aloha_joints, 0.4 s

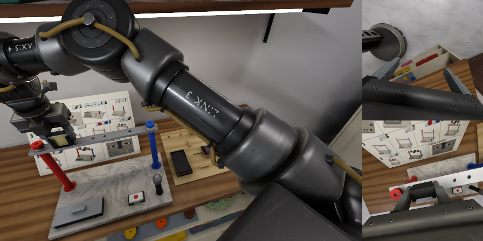R joints 119 -15 -124 58 -70 33 3, 629 10 265, 21 -8 -97, -37 -93 0, 52. L joints 144 64 -130 136 -82 22 92, 353 411 236, 0 0 -100, 89 46 0, 110. Torso joints 671. Base. Head -38 38. Camera 116 -53 619, 62 -49 -62, -62 -78 0
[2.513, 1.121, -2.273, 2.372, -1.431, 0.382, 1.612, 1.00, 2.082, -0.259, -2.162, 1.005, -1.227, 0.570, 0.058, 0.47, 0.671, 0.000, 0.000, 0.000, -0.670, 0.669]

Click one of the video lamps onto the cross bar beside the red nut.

[2.505, 1.114, -2.273, 2.362, -1.428, 0.381, 1.608, 1.00, 2.069, -0.262, -2.201, 1.017, -1.179, 0.577, 0.084, 0.38, 0.670, 0.000, 0.000, 0.000, -0.670, 0.669]
